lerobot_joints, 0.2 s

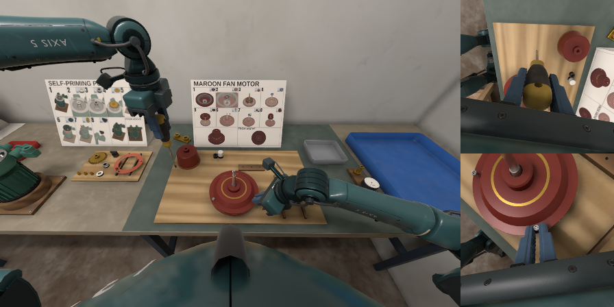R joints 42 49 -67 128 -134 65 20, 380 -88 866, 32 42 -85, 79 -61 0, 8. L joints 118 40 -111 96 -69 85 130, 474 187 1070, 0 0 -100, 98 -20 0, 33. Torso joints 406. Base. Head 0 45. Camera 111 0 1337, 71 0 -70, 0 -100 0
{"right_j1.pos": 41.7, "right_j2.pos": 49.4, "right_j3.pos": -67.1, "right_j4.pos": 128.2, "right_j5.pos": -133.7, "right_j6.pos": 65.4, "right_j7.pos": 20.1, "right_grip.pos": 7, "left_j1.pos": 118.4, "left_j2.pos": 39.5, "left_j3.pos": -111.3, "left_j4.pos": 96.4, "left_j5.pos": -68.8, "left_j6.pos": 85.4, "left_j7.pos": 130.4, "left_grip.pos": 30, "t1.pos": 406.4, "forward.pos": 0.0, "left.pos": 0.0, "turn_left.pos": 0.0, "pan.pos": 0.1, "tilt.pos": 44.6}

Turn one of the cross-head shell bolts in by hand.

{"right_j1.pos": 41.7, "right_j2.pos": 49.4, "right_j3.pos": -67.1, "right_j4.pos": 128.2, "right_j5.pos": -133.7, "right_j6.pos": 65.4, "right_j7.pos": 20.1, "right_grip.pos": 21, "left_j1.pos": 118.4, "left_j2.pos": 39.5, "left_j3.pos": -111.3, "left_j4.pos": 96.4, "left_j5.pos": -68.8, "left_j6.pos": 85.4, "left_j7.pos": 130.4, "left_grip.pos": 17, "t1.pos": 406.4, "forward.pos": -0.1, "left.pos": 0.0, "turn_left.pos": 0.0, "pan.pos": 0.0, "tilt.pos": 44.6}
